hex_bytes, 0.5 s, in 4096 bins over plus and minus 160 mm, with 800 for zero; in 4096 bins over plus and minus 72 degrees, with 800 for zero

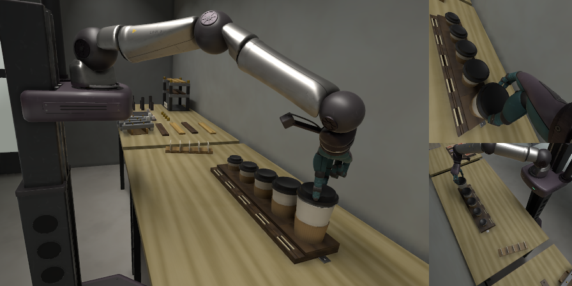R 281 281 583, 0 100 0, 47 0 88, 77, tips 15 1 125, 24 93 125, 6 93 125, -10 42 57, -22 41 52. Base. Camera 448, 2 30 95, 100 -7 0

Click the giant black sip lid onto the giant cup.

8008008008008008005BB80B8558058047E88057FF7E48018028048098027FD804800800800
